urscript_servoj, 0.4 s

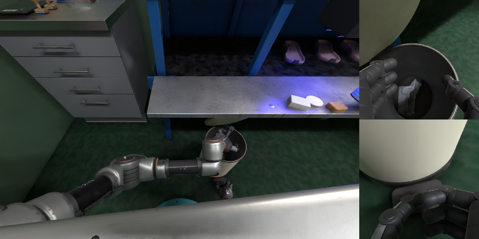R joints -3 22 -64 33 -93 -40 -106, 310 -323 31, 74 -12 -67, -16 -99 0, 0, tips 0 1 144, 23 11 108, 0 12 108, -23 11 108. L joints 36 -8 -93 83 -2 -53 142, 441 -304 431, 46 -63 -62, -81 -59 0, 70, tips 0 45 145, 23 -43 147, 0 -43 146, -23 -43 147. Torso joints 339. Base. Head -6 53. Camera 123 -6 1061, 61 -6 -79, -10 -100 0
servoj([-0.0488, 0.3822, -1.1235, 0.5753, -1.6177, -0.6935, -1.8435]) # right
rq_move(255) # right
set_thumb([0.000, 0.001, 0.144]) # right
set_index([0.023, 0.011, 0.108]) # right
set_middle([0.000, 0.012, 0.108]) # right
set_ring([-0.023, 0.011, 0.108]) # right
servoj([0.6281, -0.1443, -1.6145, 1.4561, -0.0327, -0.9177, 2.4849]) # left
rq_move(113) # left
set_thumb([0.000, 0.045, 0.145]) # left
set_index([0.023, -0.043, 0.147]) # left
set_middle([0.000, -0.043, 0.146]) # left
set_ring([-0.023, -0.043, 0.147]) # left
set_torso([0.339])
set_base([0.000, 0.000, 0.0000])
set_head([-0.0995, 0.9181])

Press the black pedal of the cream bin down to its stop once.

servoj([-0.0329, 0.3678, -1.1393, 0.5299, -1.6326, -0.6775, -1.8043]) # right
rq_move(252) # right
set_thumb([0.000, -0.008, 0.149]) # right
set_middle([0.000, 0.012, 0.109]) # right
servoj([0.6131, -0.0089, -1.6317, 1.6417, -0.0506, -0.9423, 2.4775]) # left
rq_move(59) # left
set_thumb([0.000, 0.059, 0.145]) # left
set_index([0.023, -0.058, 0.147]) # left
set_middle([0.000, -0.058, 0.147]) # left
set_ring([-0.023, -0.058, 0.147]) # left
set_base([0.000, 0.000, 0.0001])
